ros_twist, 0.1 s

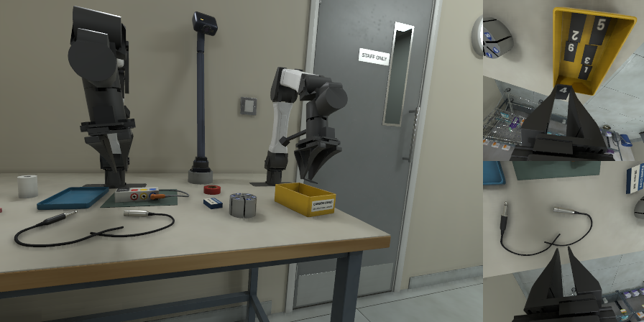R 417 -210 976, -1 15 -99, -12 98 15, 17. L 382 247 951, 28 -9 -96, -9 99 -11, 24. Camera 931 -104 1057, -95 28 -12, 28 96 5

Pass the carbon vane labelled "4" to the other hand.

right_twist: {linear: {x: 0.018, y: 0.164, z: 0.018}, angular: {x: 0.33, y: -0.05, z: 0.07}}
right_gripper: {position: 0.017}
left_twist: {linear: {x: -0.056, y: -0.063, z: -0.025}, angular: {x: -0.33, y: -0.12, z: -0.47}}
left_gripper: {position: 0.021}
